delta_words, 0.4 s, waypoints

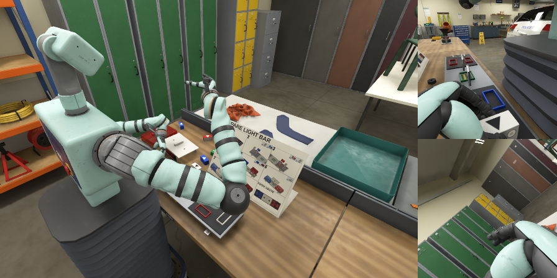R -51 289 815, -75 -12 64, 65 4 76, 81, tips 13 -10 103, 18 89 104, 3 90 105. L -287 715 851, -47 73 -49, -72 0 69, 21, tips 13 -17 105, 17 -51 106, 3 -51 106. Base. Camera 806, -1 57 82, 100 1 0

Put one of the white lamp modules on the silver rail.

R right 0 tipaway 0 L right 5 down 5 near 3 tipnear 3 cw 1 tipright 1 close 14t501485497i500509497m500505498 B500500500
